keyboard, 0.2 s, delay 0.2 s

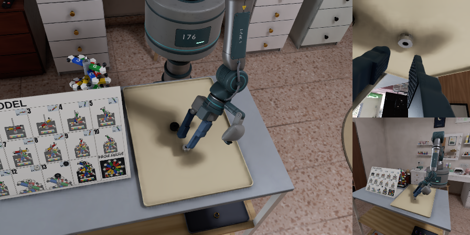R 114 908 569, -43 77 -48, 65 -10 -75, 32. Base. Camera 962, 6 80 59, 100 -8 0

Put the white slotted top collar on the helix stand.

> f9
